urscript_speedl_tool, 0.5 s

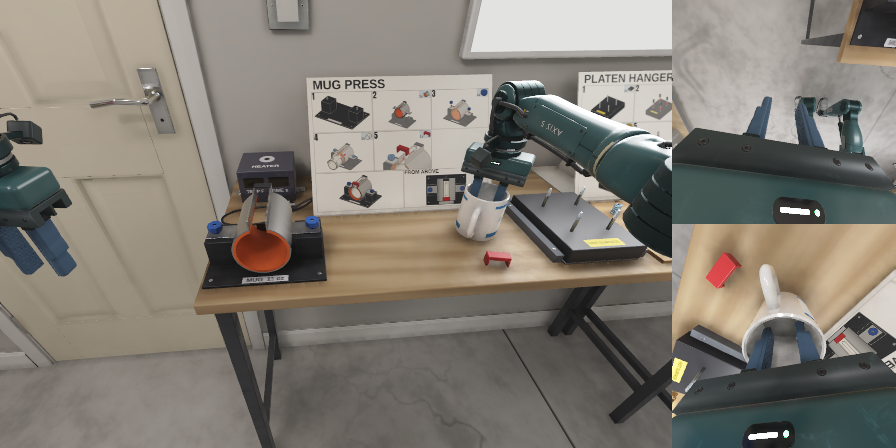R 300 351 542, -1 100 0, -82 -1 57, 30. L -353 264 282, 0 100 1, 100 0 -7, 34. Base. Head -5 36. Camera 411, 0 59 81, 100 0 0

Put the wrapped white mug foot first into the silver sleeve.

speedl(in_tool([0.000, 0.000, 0.011, 0.00, 0.00, -0.01]), a=5) # right
rq_move(113) # right
speedl(in_tool([0.000, 0.000, 0.000, 0.00, 0.00, 0.00]), a=5) # left
rq_move(177) # left
set_base([0.000, 0.000, 0.000])
set_head([0.00, 0.00])
